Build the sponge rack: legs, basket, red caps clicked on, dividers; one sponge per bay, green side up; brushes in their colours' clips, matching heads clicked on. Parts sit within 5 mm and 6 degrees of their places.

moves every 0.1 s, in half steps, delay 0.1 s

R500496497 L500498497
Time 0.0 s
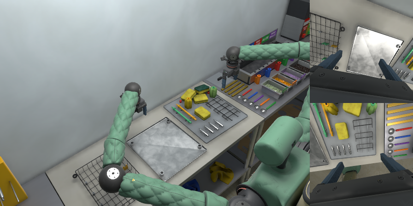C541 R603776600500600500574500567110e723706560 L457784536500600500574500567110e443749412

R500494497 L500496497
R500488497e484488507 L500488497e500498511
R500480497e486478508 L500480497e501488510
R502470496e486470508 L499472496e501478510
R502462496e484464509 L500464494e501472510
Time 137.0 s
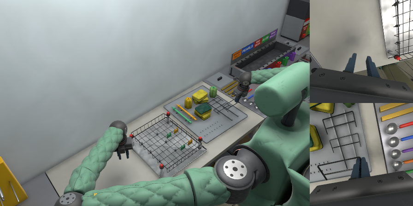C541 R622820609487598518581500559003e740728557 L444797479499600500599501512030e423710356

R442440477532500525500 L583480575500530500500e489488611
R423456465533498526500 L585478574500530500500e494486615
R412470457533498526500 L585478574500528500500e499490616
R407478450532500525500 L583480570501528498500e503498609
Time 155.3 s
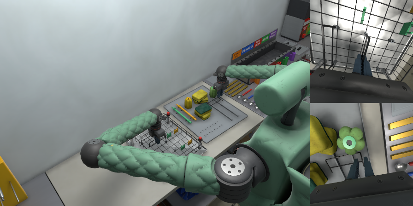C541 R600837641500600499581500559016e705747575 L485825525503600496562495422003e428722424

R501528498 L500508497
R501522496e474514508 L501508496
R501514496
hold
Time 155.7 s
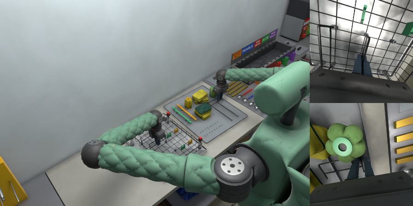C541 R600843641500600499581500558016e703750575 L486828525503600496562495422003e428724424

hold
R500494497500500500484
hold
hold
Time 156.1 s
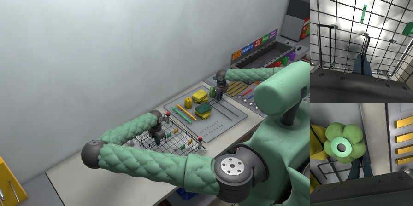C541 R600843641500600499581500558004e703750575 L486828525503600496562495422003e428724424

hold
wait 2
R498468499502500501500 L500504497498500499500
R498436499505500504500 L500508497497500498500
R498410503514500511500 L501510496495500496500
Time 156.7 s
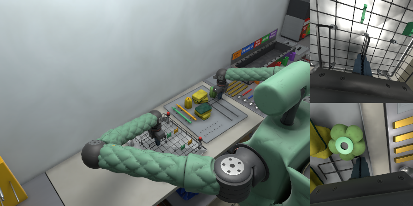C541 R600842641500600500581500558003e704749575 L486828525503600495562494422003e428724424

R496400502522500517500 L501508496497500498525
R490398497528500522500
R481402488532498525500e541468486
R468422470532498525500 L500498497
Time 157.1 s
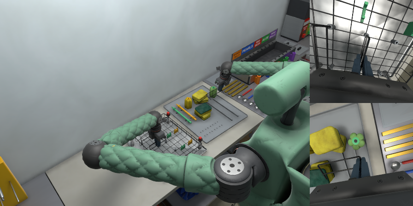C541 R599819641487597518581501559003e714741572 L486830525505600493562491422018e428726425

R454440452532500525500
R440460433532500525500
R435472424530498523500
R432476419532498525500
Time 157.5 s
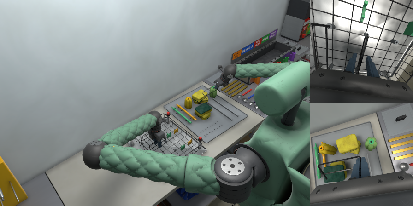C541 R588808630470587540581501559003e723737568 L486831525505600493562491422028e428726425

R431476416532498525500 L501492498
R433476417532498525500e479538504 L501470498e504486508
R433474417532500525500e471546505 L503446500e499474507
R431472413532500525500e462558506 L512428507e504470511
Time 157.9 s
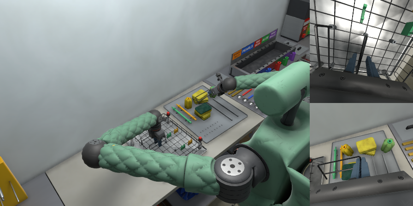C541 R574804613455569557580501560003e723743567 L486827525505600493562491422028e428724425

R431474413533498523500e455568503 L525422517e503470522
R433474417534498524500e452576500 L543426529502500501500e515472542
R432472414533500526500e443584499 L561426542503500502500e522472560
R435472414532500525500e435588495 L572430548503500502500e527476569
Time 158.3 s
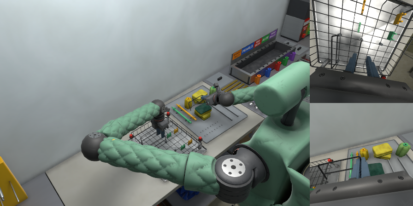C541 R561799597446548569579501561003e715755567 L491813529505600494562492422028e429716429

R434472413533498523500e431590492 L572428551503500502500e532474570
R434472413534498524500e426590488 L570430547503500502500e533474569
R436470412533500523500e423586485 L570428547504500501500e536474568
R446476423527500521500e431574484 L571428548504500501500e539474571
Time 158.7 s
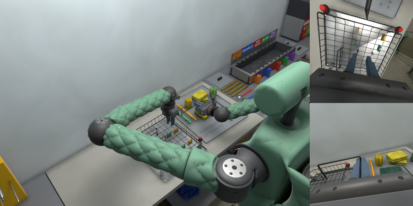C541 R545793577439517577579501562003e702773565 L508797541502600496562496422028e435709442

R459480442520500516500e444554487 L570430550505500504500e543474572
R477488467513500510500 L573438549505500504500e546476571
L567454544e545486566
L545500530502502501500
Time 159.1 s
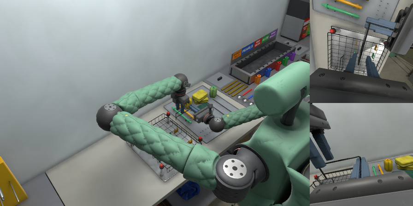C541 R538790567438501579579501562003e691785562 L521785551500600499562499422028e443702456

L518552509
L504570498
L495558496
L497534498e507522511
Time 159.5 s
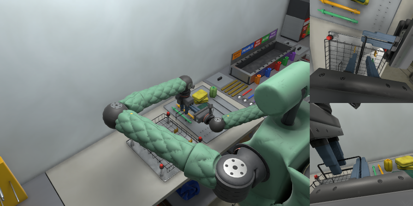C541 R538790567438501579579501562003e691786562 L528793555500600499562499421028e447707462

Le504510508
Re499500502
L502498494502500501472
hold
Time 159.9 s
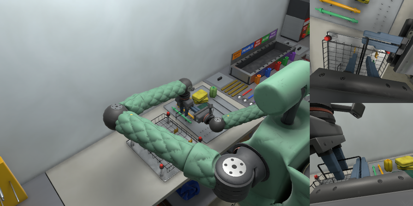C541 R538790567438501579579501562003e691785562 L528796555500600499562500421028e447709463

hold
hold
hold
hold
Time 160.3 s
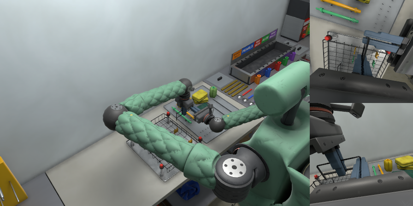C541 R538790567438501579579501562003e691785562 L527796555499600500562500422003e447709463

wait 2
R498498499501498498517
hold
R498496499500500500500
R500496497 L500496497
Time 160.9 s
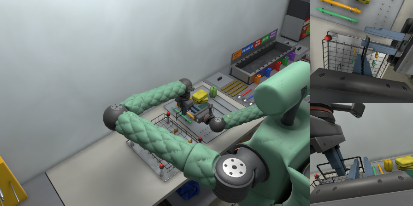C541 R538790567438501578578500562020e691785562 L527796555500600500562500422003e447709463

R509498485
R527498465
R538504474500490487500
R537514514497476468500e568416527
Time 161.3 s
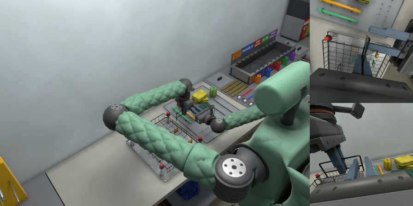C541 R540790564438501578578501562020e693786561 L527796555500600500562500421003e447709463

R530522556497466452500e575376541 L494502485e496506495
R520530584496460446500e567372534 L480514464498500499500e483508476
R516528596495458445500e558394520 L466522446e471514459
R513524587495462451500e540426511 L462526438500500497500e469520453
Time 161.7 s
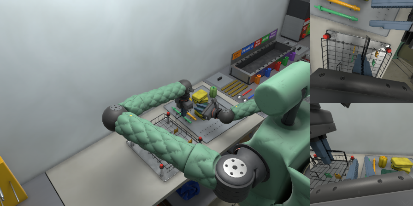C541 R547796574426523563560481578020e708764567 L526797552499600500562500421003e445709460

R513518574496468456500e519444512 L462524438e470518454
R515518572498470458500e503452515 L464526436498500499500e473518453
R516518571496470459500e491460518 L467526439497500498500e474518455
R516520568495470461500e481468521 L467524441
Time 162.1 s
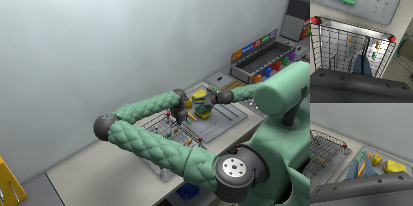C541 R550801592425551543529467590020e715750569 L518804539501600499562499421003e438712448

R517520569496470459500e470472525 L464524442
R519522573496468456500e455470531 L462526435498500499500
R520522579497466452500 L459530430
R522522588495462448500 L456532423498500499500
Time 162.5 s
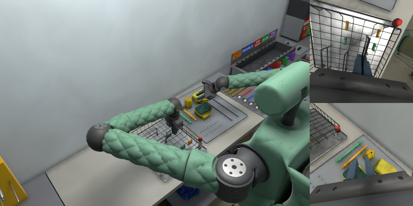C541 R554806608436573525498466594020e712742573 L510810527502600498562497422003e432714436

R528524601494456442500 L450538415497500498500
R532526606495454438500 L457542426e483522441
R533528604496454436500 L474546452e494522472
R529534583496458444540 L492538478
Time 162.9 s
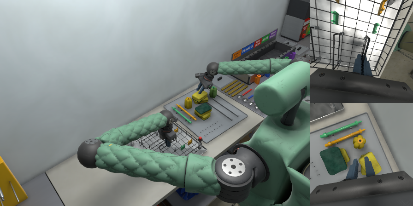C541 R558811627461592508463476589020e695737582 L501817512503600496562495422003e426718419

R522544547497466455540
R514538518499478469540 L501502496
R507518501502490484540
R504500495502498494540
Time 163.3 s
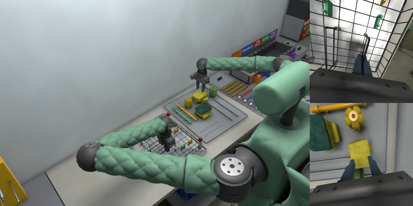C541 R564821642498600499433499574050e677737587 L499824508503600496562495422003e426720418

R502496494501500498536
hold
hold
hold
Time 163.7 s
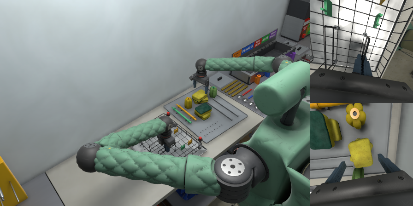C541 R564821642500600499432500573096e676737587 L499823508503600496562495422003e425720417

hold
L500496497
hold
hold
